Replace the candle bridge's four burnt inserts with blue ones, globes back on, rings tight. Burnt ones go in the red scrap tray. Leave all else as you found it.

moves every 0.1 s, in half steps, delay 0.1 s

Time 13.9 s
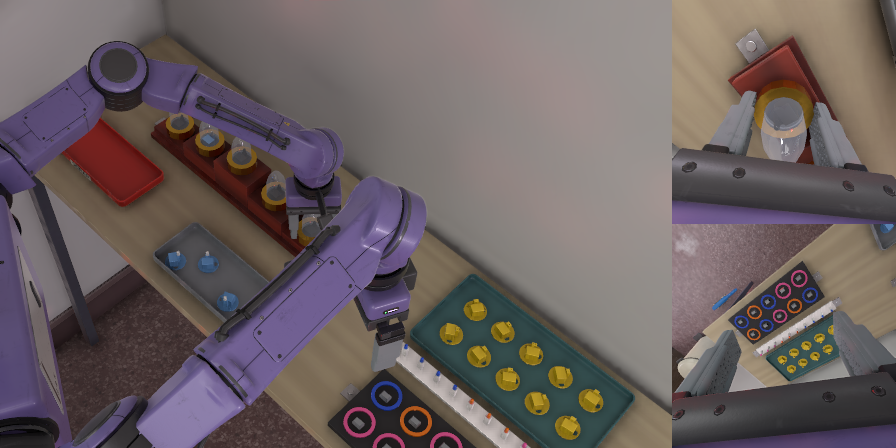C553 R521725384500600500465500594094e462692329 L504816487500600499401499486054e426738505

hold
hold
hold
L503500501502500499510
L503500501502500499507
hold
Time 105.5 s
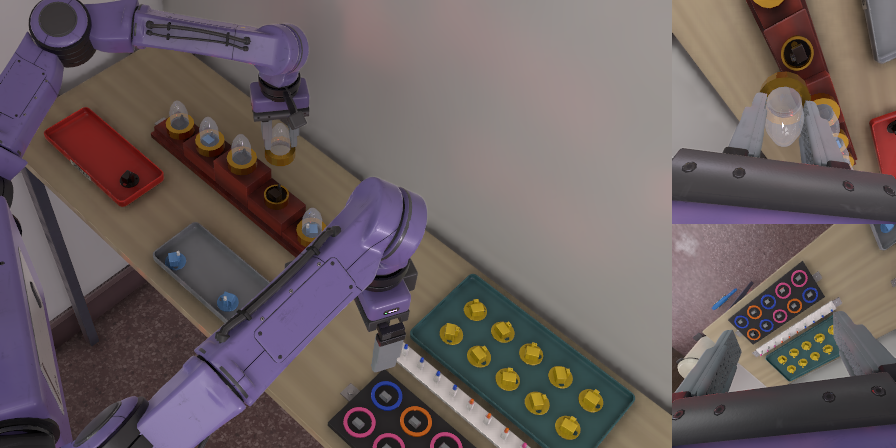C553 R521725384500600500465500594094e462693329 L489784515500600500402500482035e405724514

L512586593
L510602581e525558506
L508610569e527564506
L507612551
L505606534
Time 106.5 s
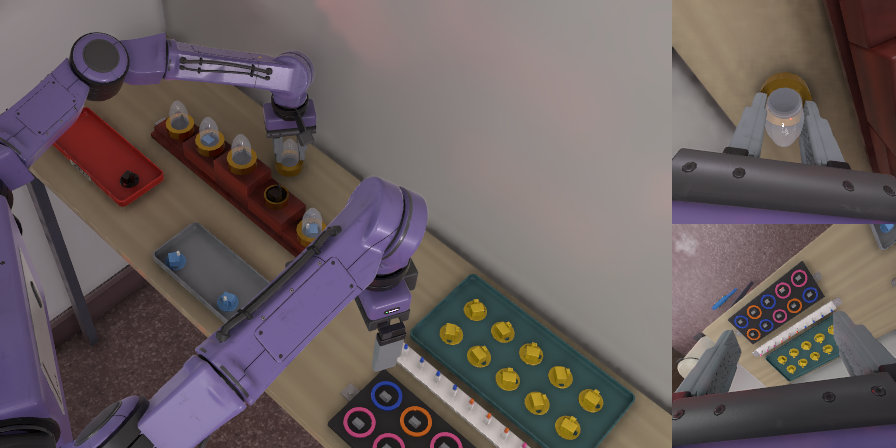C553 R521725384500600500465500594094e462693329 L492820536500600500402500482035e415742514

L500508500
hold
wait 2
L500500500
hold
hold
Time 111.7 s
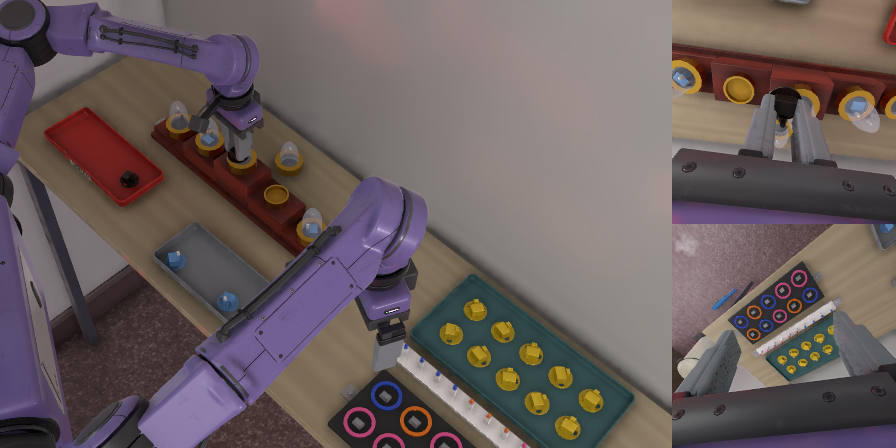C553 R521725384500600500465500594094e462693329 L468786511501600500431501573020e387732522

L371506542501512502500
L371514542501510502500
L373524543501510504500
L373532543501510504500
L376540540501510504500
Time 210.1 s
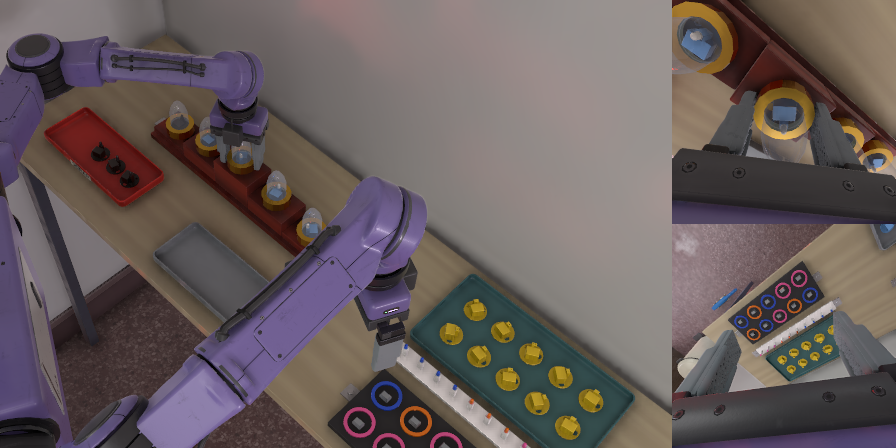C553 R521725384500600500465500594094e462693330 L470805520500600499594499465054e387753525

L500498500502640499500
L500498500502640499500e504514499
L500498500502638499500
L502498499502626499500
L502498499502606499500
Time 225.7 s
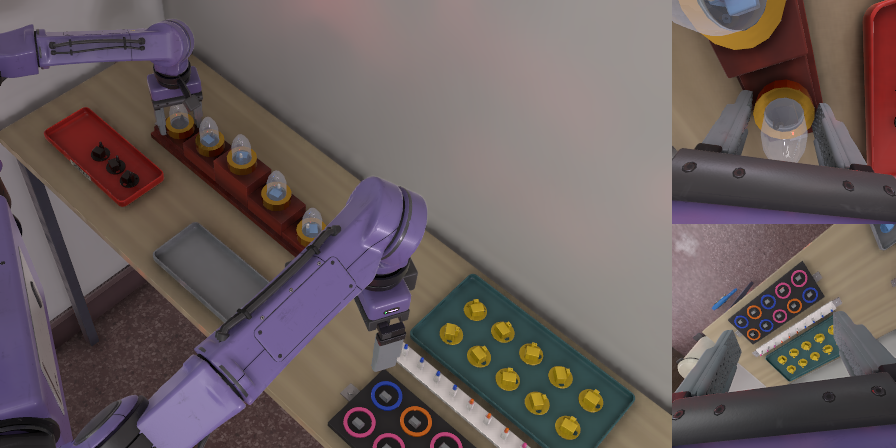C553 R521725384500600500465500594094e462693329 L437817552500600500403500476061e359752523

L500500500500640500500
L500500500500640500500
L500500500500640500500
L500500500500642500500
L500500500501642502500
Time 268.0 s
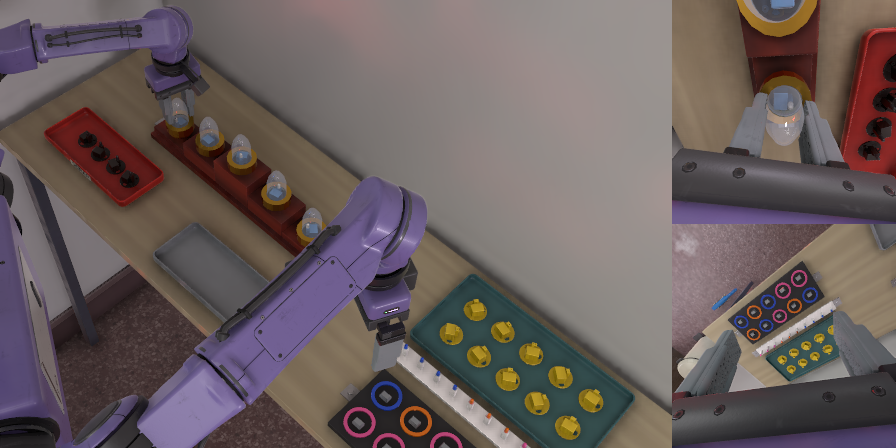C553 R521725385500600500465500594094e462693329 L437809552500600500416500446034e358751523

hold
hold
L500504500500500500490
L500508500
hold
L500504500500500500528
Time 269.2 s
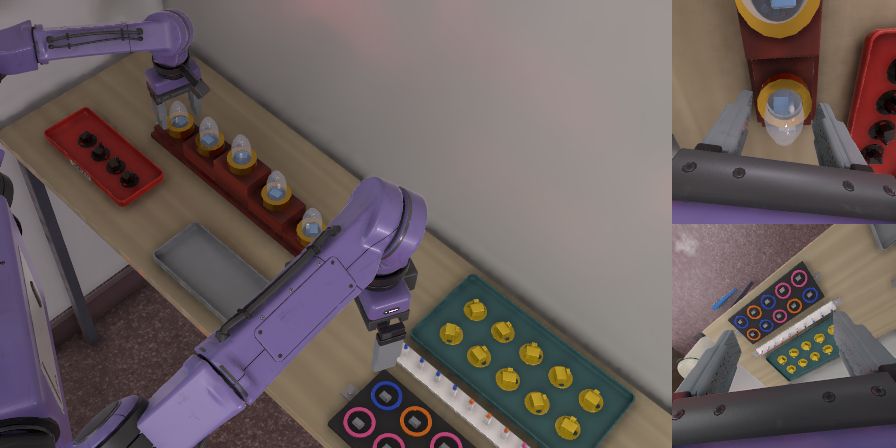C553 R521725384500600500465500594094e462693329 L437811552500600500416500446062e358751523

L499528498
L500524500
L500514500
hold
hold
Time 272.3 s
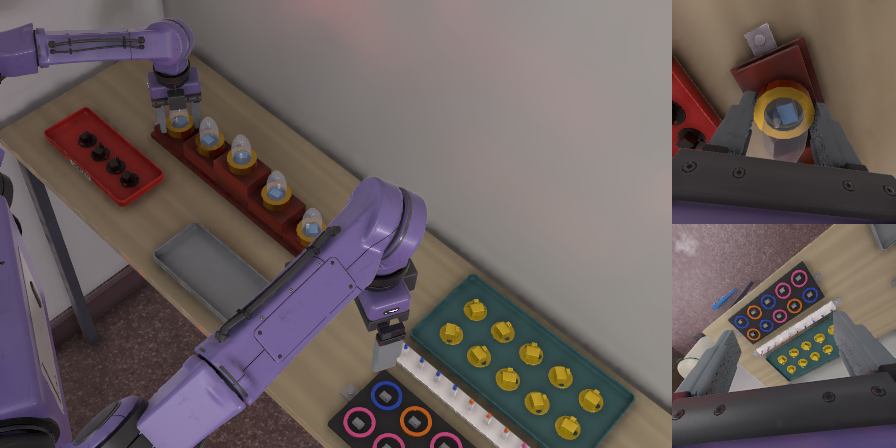C553 R521725384500600500465500594094e462693329 L437816552500600500599500513055e359751523

L500502500500640500500
L500502500500642500500
L500502500500638500500
L500502500500626500500
L500500500500604500500
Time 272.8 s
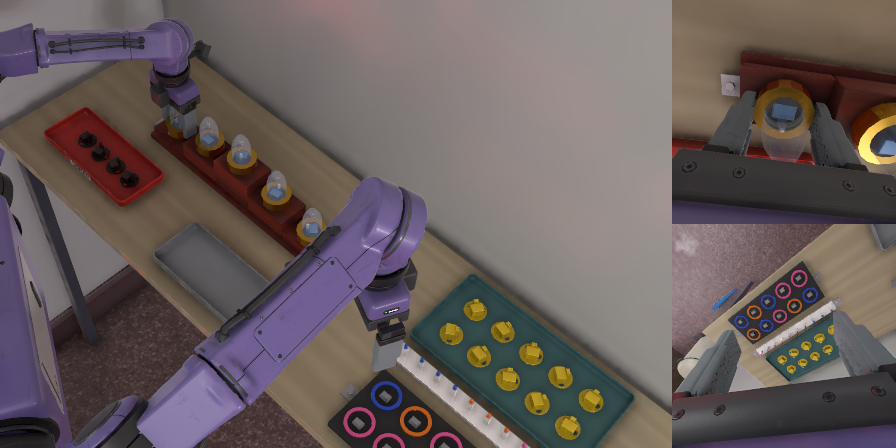C553 R521725384500600500465500594094e462693329 L437816552500600500562500422055e358751523

L500500500500568500500
hold
hold
hold
hold
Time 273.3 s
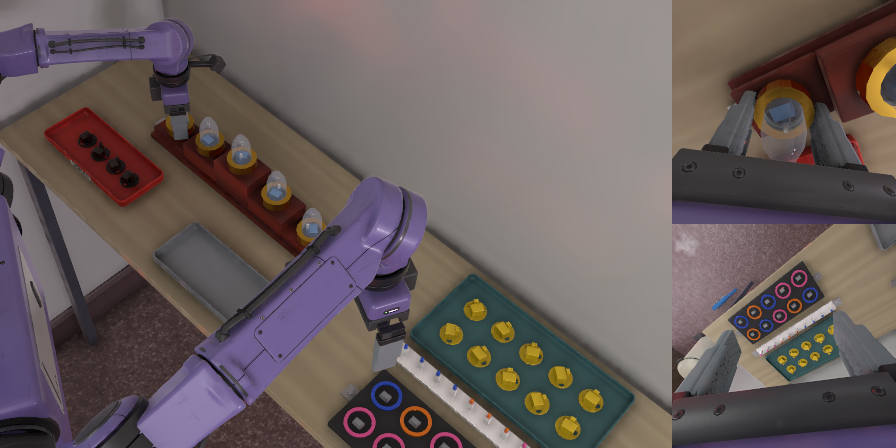C553 R521725384500600500465500594094e462693329 L437816552500600500519500402055e358751523

L500500500500500500510
L500500500500500500507
hold
hold
L500500500500484500500
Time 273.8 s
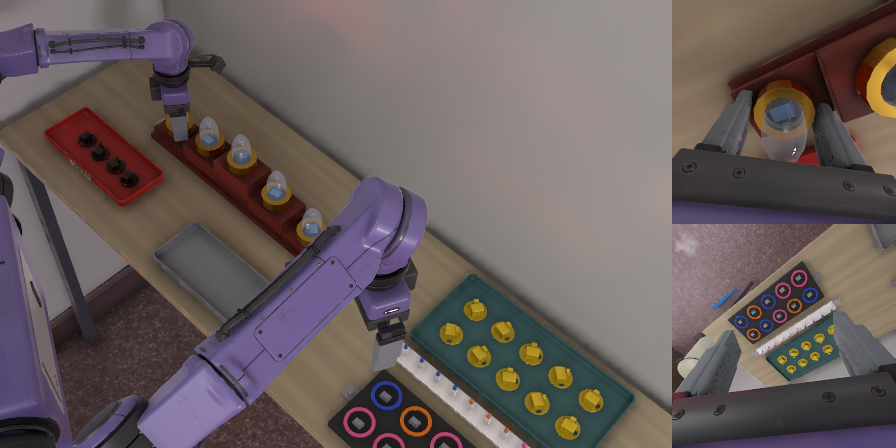C553 R521725384500600500465500594094e462693329 L437816552500600499518499402062e358751523

L500500500500456500500
L500500500500420500500
L500500500502390499500
L500500500502372499500
L500500500500362500500
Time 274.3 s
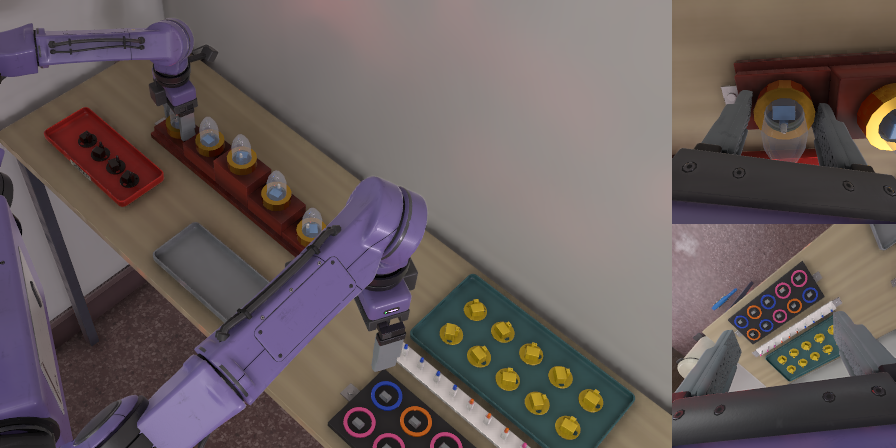C553 R521725384500600500465500594094e462693329 L437816552500600500561500421062e358751523

L500498500500360500500
L500498500500358500500
L500500500500358500500
L500500500500358500500
L500500500500360500500
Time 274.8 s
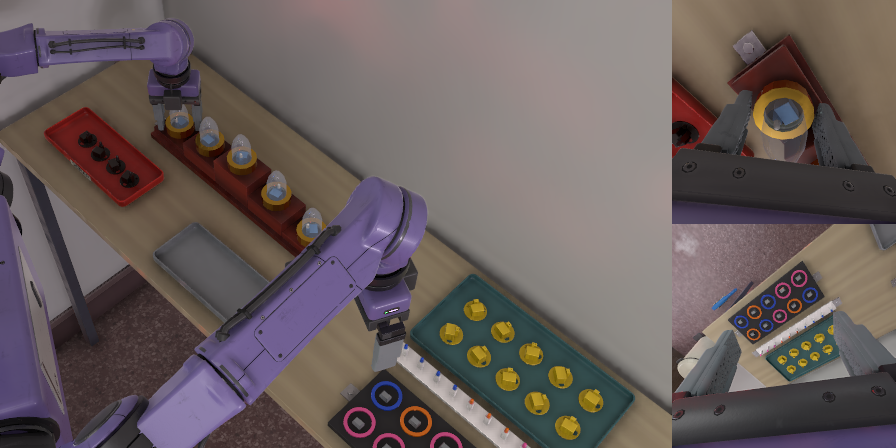C553 R521725384500600500465500594094e462693329 L437816552500600500599500512062e358751523

L499500498500360500500
L499500498500360500500
L500500500500358500500
L500500500500358500500
L500500500499358498500
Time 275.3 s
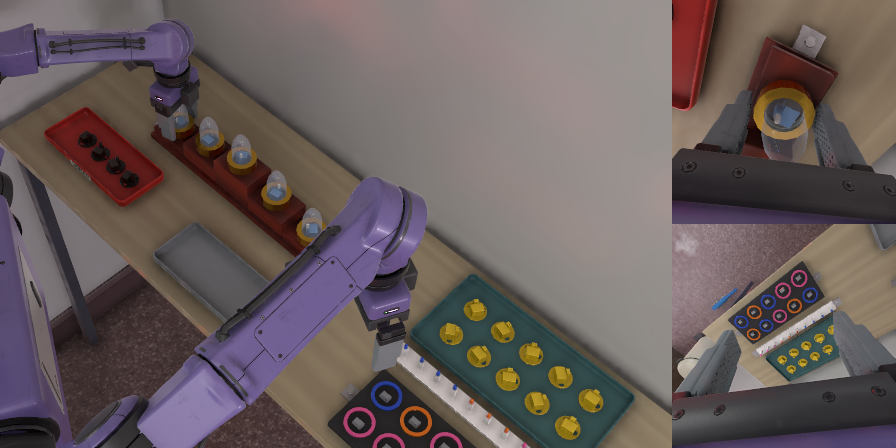C553 R521725384500600500465500594094e462693329 L437816552500600500540500592062e359751523

L500500500499360498500
L500500500500360500500
L500500500500360500500
L500500500500358500500
L499500498500358500500
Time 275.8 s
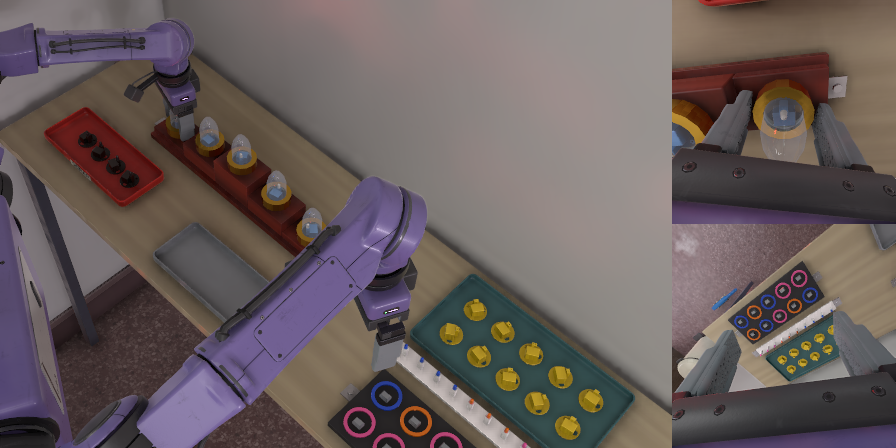C553 R521725384500600500465500594094e462693329 L437816552500600500442500581062e359751523

L499498498500358500500
L500498500500360500500
L500498500500360500500
L500500500500368500500
L500500500500382500500
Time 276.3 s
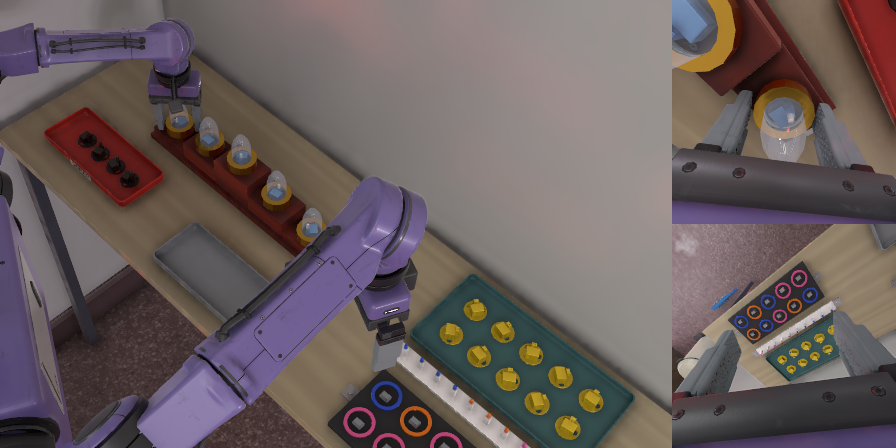C553 R521725384500600500465500594094e462693329 L437816552500600500400500491062e359751523

L500500500502414499500
L500500500502450499500
hold
hold
L500500500500500500460
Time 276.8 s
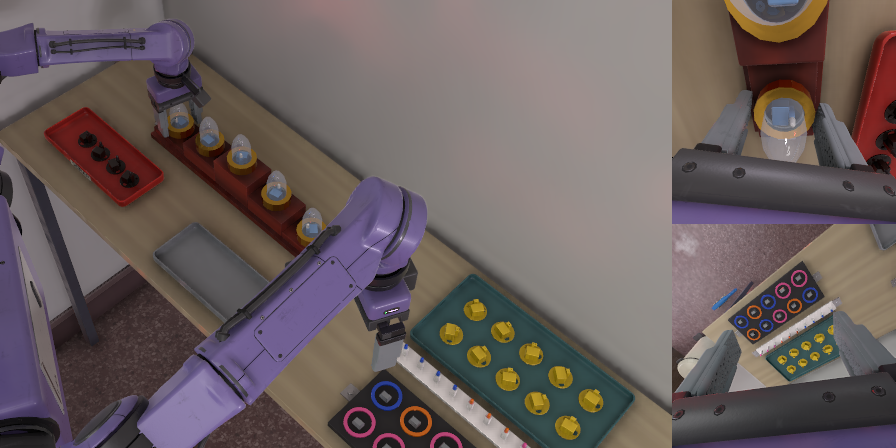C553 R521725384500600500465500594094e462693329 L437816552500600500416500445062e359751523

L500500500500500500460
L500500500499500498460
L500500500499500498490
L500500500500516500490
L500500500500546500490
L500500500500580500500
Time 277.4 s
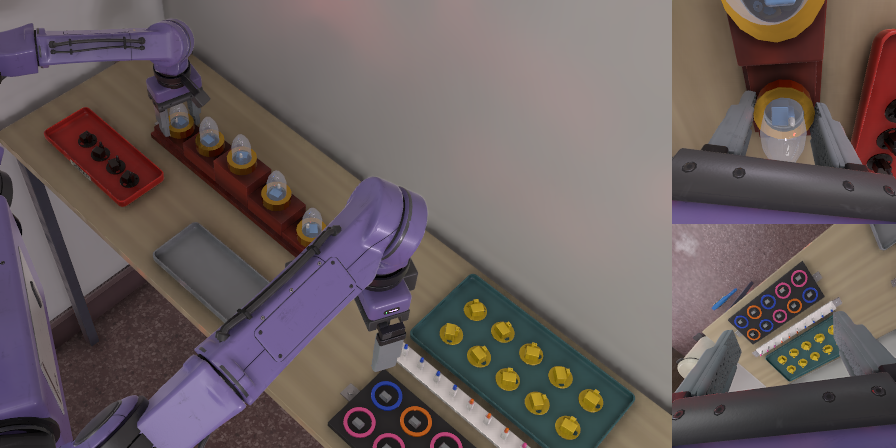C553 R521725384500600500465500594094e462693329 L437816552500600500414500449055e359751523

L500500500500610500500
L500500500500628500500
L500500500500638500500
L500500500500640500500
L500500500501642502500
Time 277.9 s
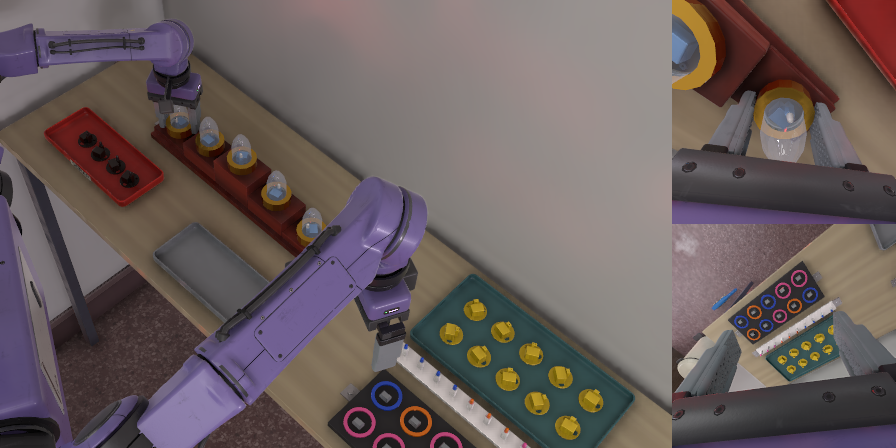C553 R521725384500600500465500594094e462693329 L437817552500600500405500530055e358751523

L500500500501642502500
L500500500501642502500
L500500500501640502500
L500500500501640502500
L500500500501640502500
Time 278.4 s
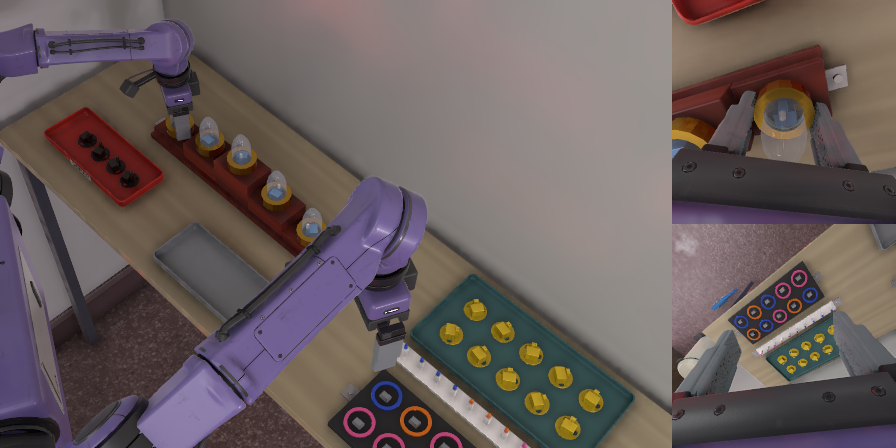C553 R521725384500600500465500594094e462693329 L437817552500600500478500597055e358751523

L500500500501642502500
L500500500501642502500
L500500500503642501500
L500500500502642499500
L500500500500640500500
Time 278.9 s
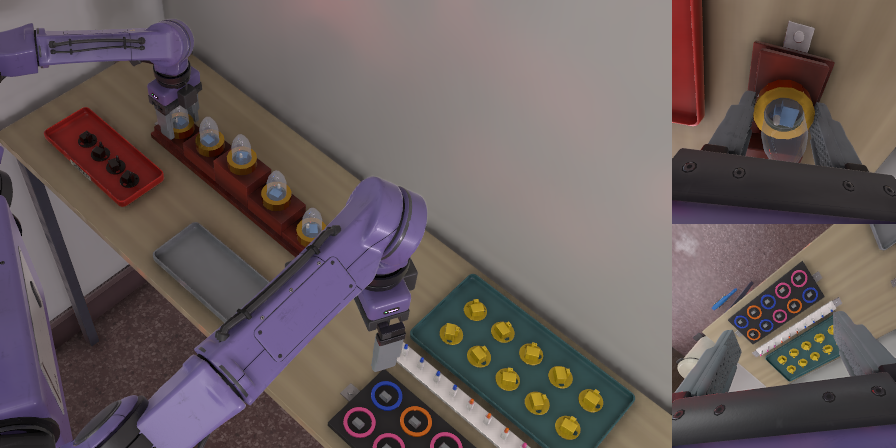C553 R521725384500600500465500594094e462693329 L437817552500600500573500569055e359751523

L500500500500640500500
L500500500502640499500
L500498500502642499500
L500498500500642500500
L500498500500642500500
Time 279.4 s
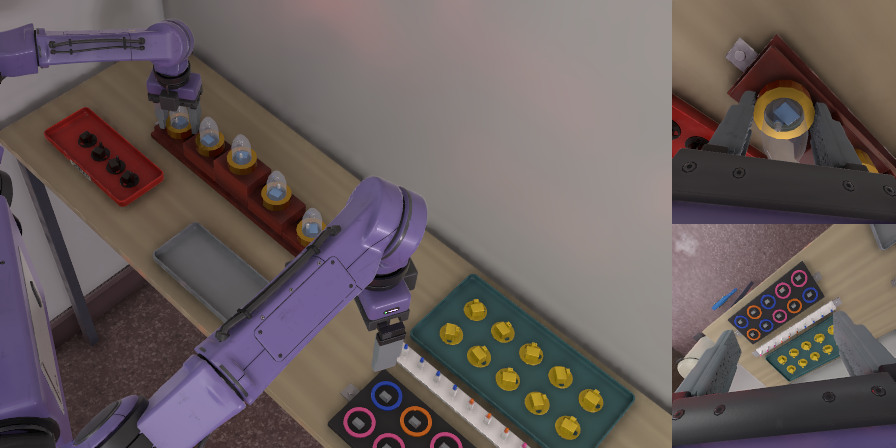C553 R521725385500600500465500594094e462693329 L437817552500600500596500472055e359751523

L500498500500640500500
L500498500500632500500
L500498500500616500500
L500498500500586500500
L500498500500550500500
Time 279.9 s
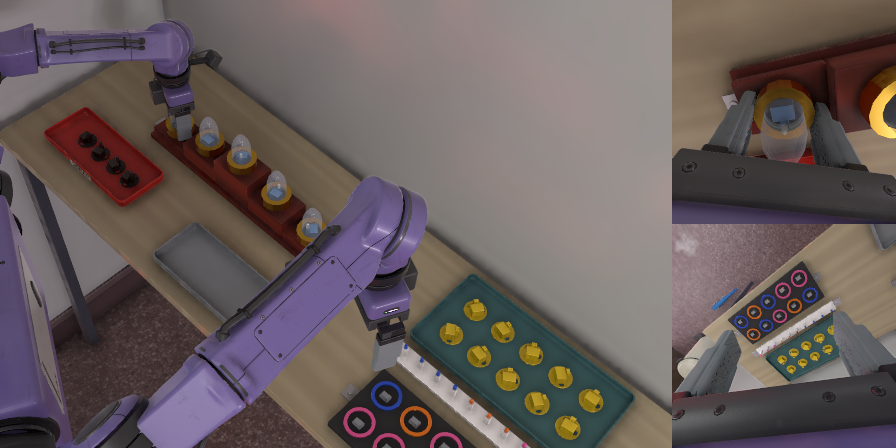C553 R521725385500600500465500594094e462693329 L437817552500600500533500405055e359751523

hold
hold
hold
hold
L500498500500500500510
L500498500500500500506
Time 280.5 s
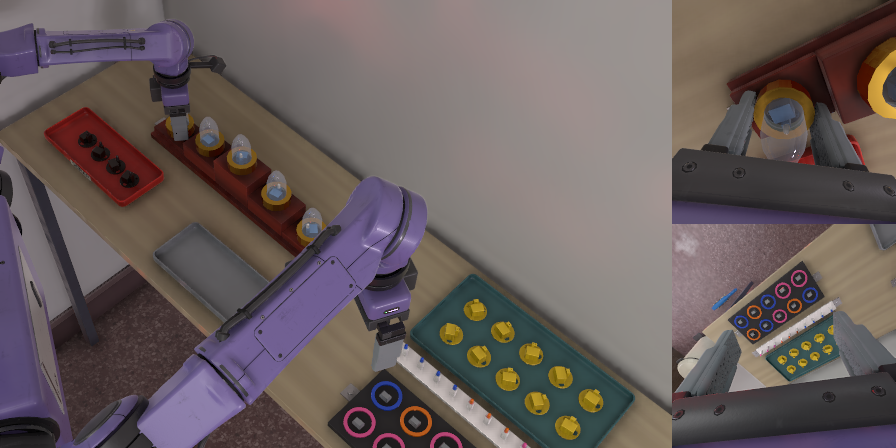C553 R521725385500600500465500594094e462693329 L437817552500600500518500402055e359751523

hold
hold
L500500500500484500500
L500500500500456500500
L500500500500420500500
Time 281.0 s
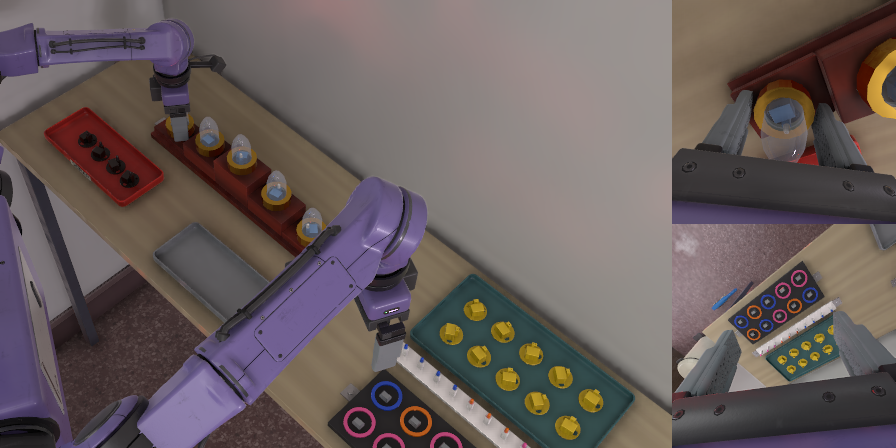C553 R521725384500600500465500594094e462693329 L437817552500600500520500402061e359751523

L500500500500388500500
L500500500500370500500
L500500500502362499500
L499500498502360499500
L499500498500358500500
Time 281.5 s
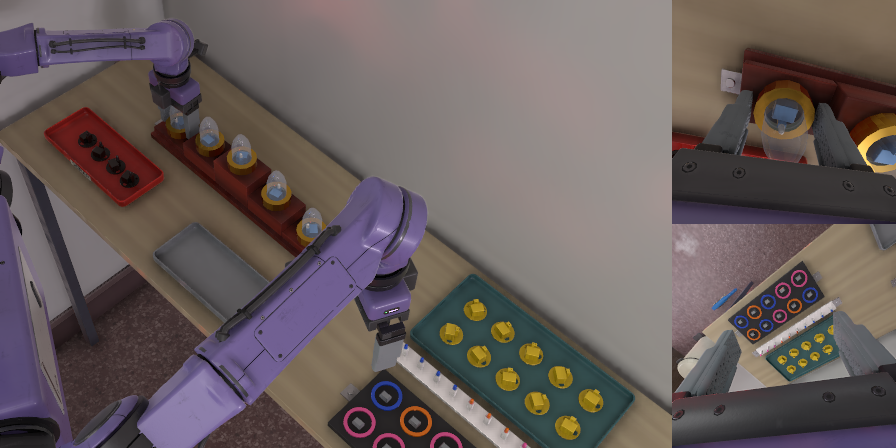C553 R521725384500600500465500594094e462693329 L437817552500600500582500443061e359751523

L500500500500358500500
L500500500500358500500
L500500500500358500500
L500498500500358500500
L500498500500358500500
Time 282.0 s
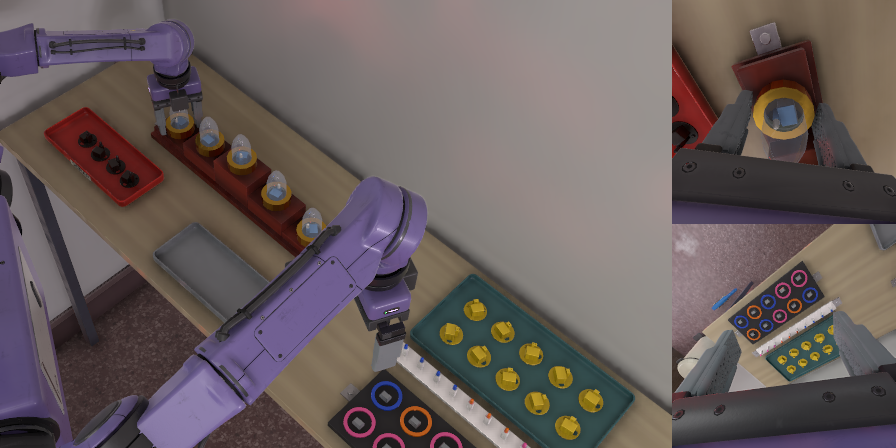C553 R521725384500600500465500594094e462693329 L437817552500600500590500543061e359751523

L500500500500358500500
L500500500500358500500
L500500500500358500500
L500500500500358500500
L499500498500358500500
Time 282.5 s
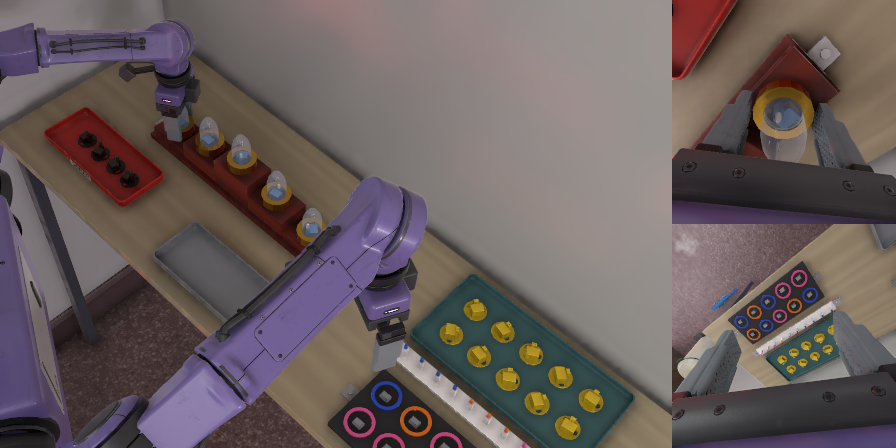C553 R521725384500600500465500594094e462693329 L437817552500600500509500600061e359751523

L499500498501358497500
L499498498501360497500
L500500500500360500500
L500500500500358500500
L500500500500366500500
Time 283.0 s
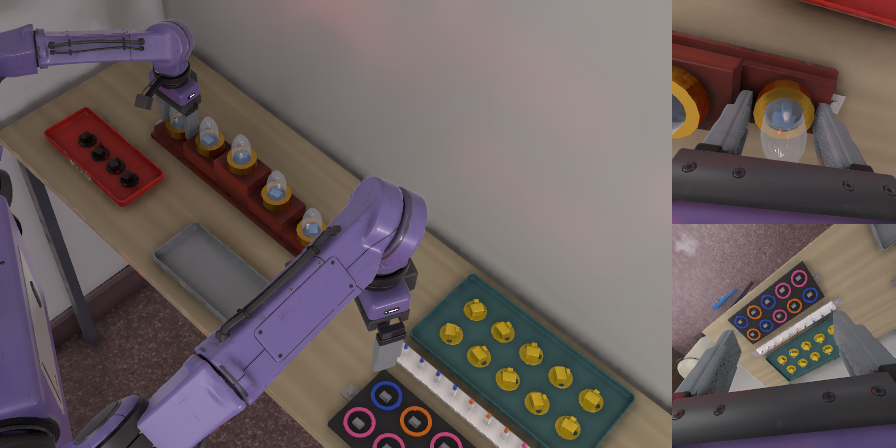C553 R521725384500600500465500594094e462693329 L437817552500600500419500558061e358751523

L500500500500382500500
L500500500499414498500
L500500500500450500500
hold
hold
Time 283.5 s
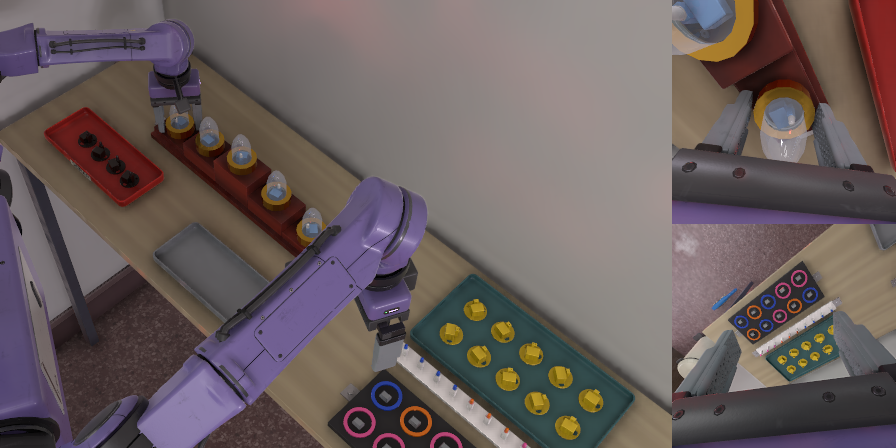C553 R521725384500600500465500594094e462693329 L437817552500600500401500484061e359751523

L500500500500500500460
L500498500500500500460
L500498500499500498460
L500498500499500498490
L500498500500516500490
L500498500500544500490
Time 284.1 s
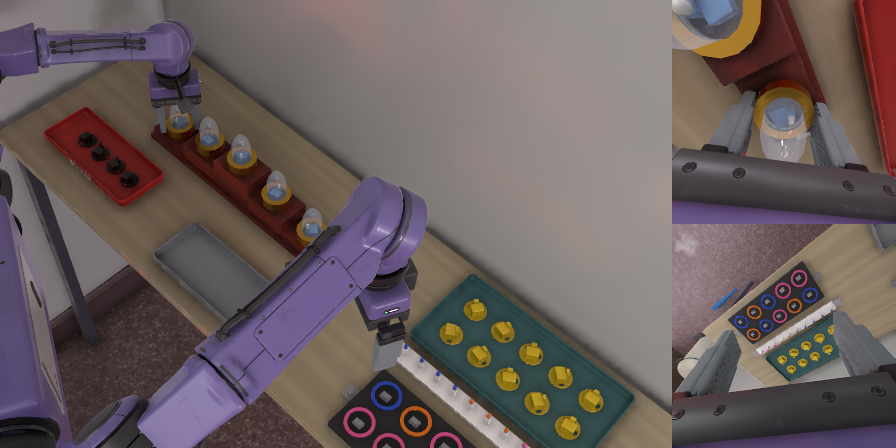C553 R521725384500600500465500594094e462693329 L437817552500600500402500482055e359751523

L500498500500580500500
L500498500500610500500
L500498500500628500500
L500498500500636500500
L500498500500638500500
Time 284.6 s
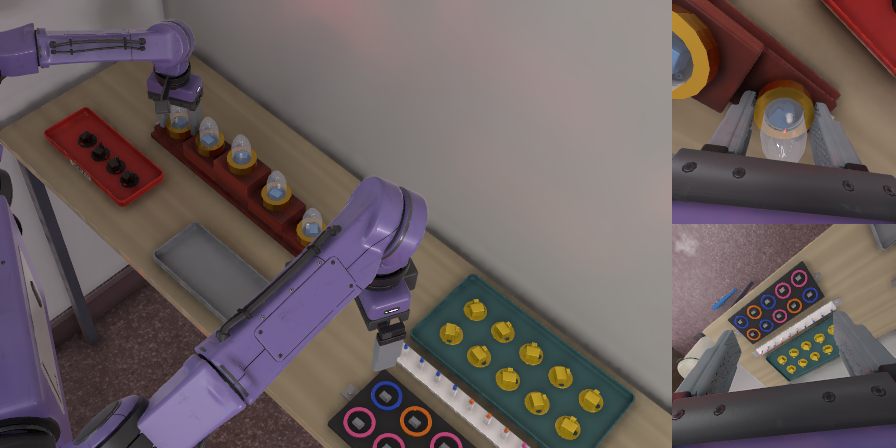C553 R521725384500600500465500594094e462693329 L437817552500600500407500538055e359751523

L500498500500638500500
L500498500500638500500
L500498500500640500500
L500498500501640502500
L500498500501640502500
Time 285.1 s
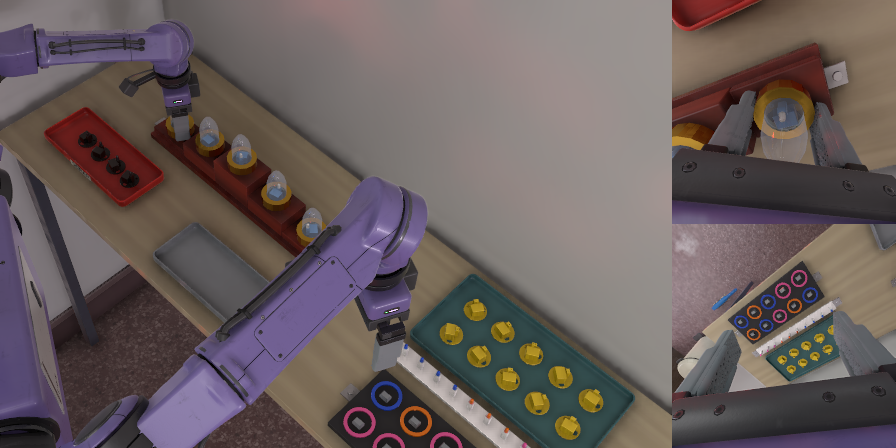C553 R521725384500600500465500594094e462693329 L437817552500600500484500599055e358751523

L500498500501638502500
L500498500501638502500
L500498500501638502500
L500498500501640502500
L500498500501640502500
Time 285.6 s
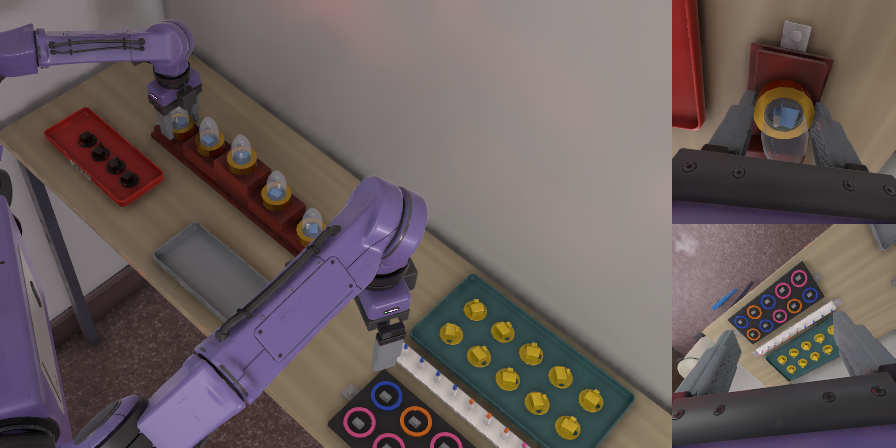C553 R521725385500600500465500594094e462693329 L437817552500600500576500565055e358751523

L500498500501640502500
L500498500501640502500
L500498500501640502500
L500498500503638501500
L500498500503638501500
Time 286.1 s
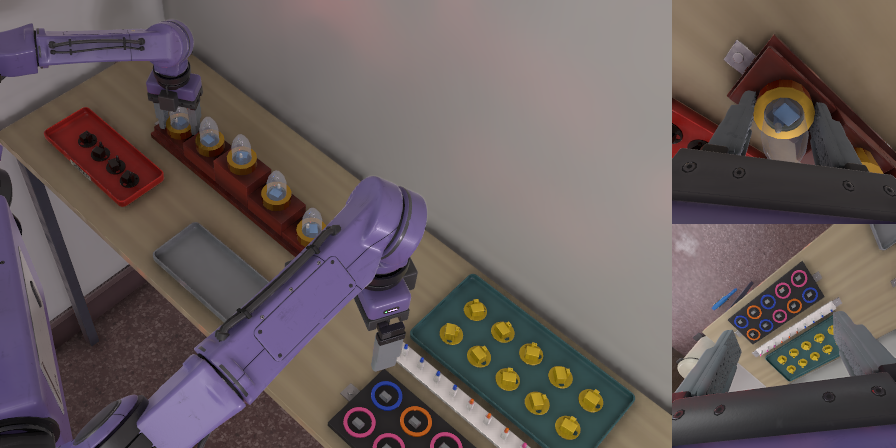C553 R521725385500600500465500594094e462693329 L437817552500600499595499469055e359751523

L500498500503630501500
L500498500503616501500
L500498500502586499500
L500498500502550499500
L500498500500526500500
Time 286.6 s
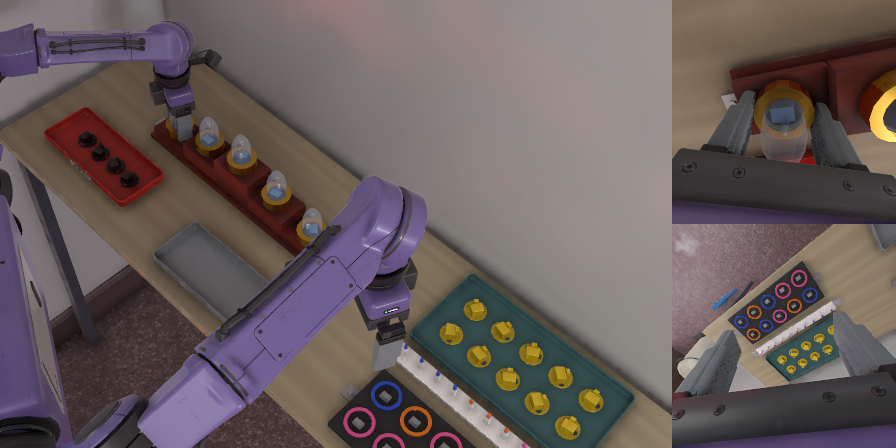C553 R521725385500600500465500594094e462693329 L437817552500600500537500407056e359751523

hold
hold
hold
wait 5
L498498501500502500510
L498498501500502500507
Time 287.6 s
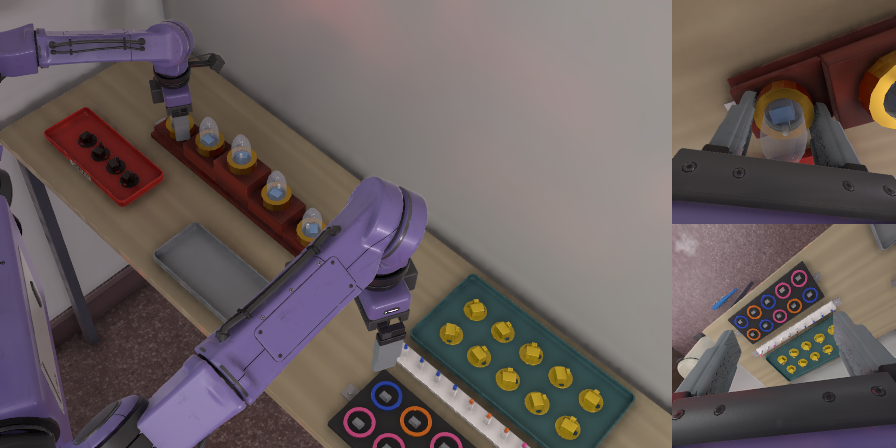C553 R521725384500600500465500594094e462693329 L437817552500600500527500404055e359751523

hold
hold
L499490498
L499474498
L499448498
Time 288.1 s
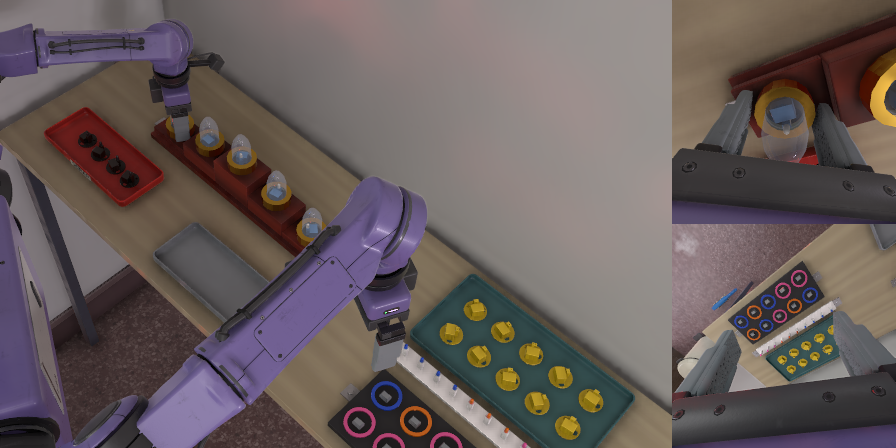C553 R521725384500600500465500594094e462693329 L437817552500600500527500404062e358751523

L499426498
L494406487
L484396472
L472394455501500502532
L463396441
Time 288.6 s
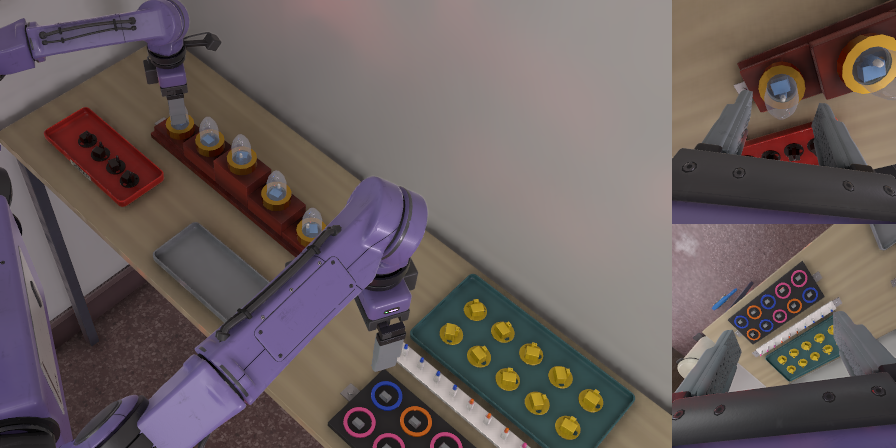C553 R521725384500600500465500594094e462693329 L436801550501600500527500404062e356753523

L458404432
L457412428
L457426430
L462440437
L471460453
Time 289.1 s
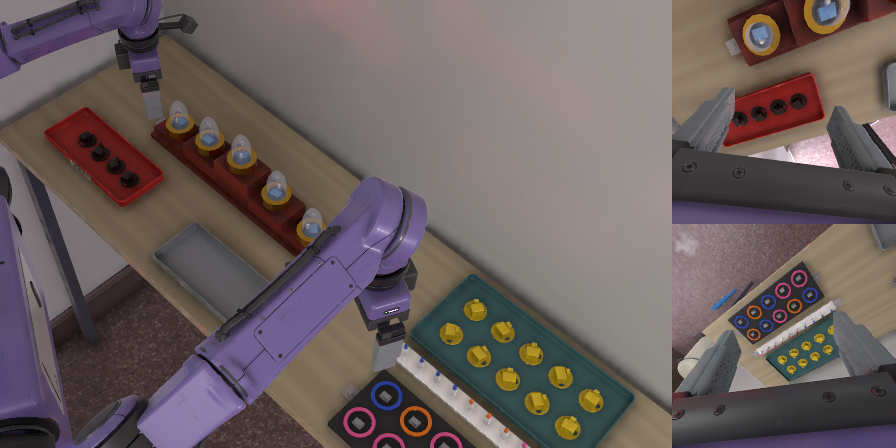C553 R521725384500600500465500594094e462693329 L427781537501600501527501404094e351758521

L485478473
hold
hold
L499500498
hold
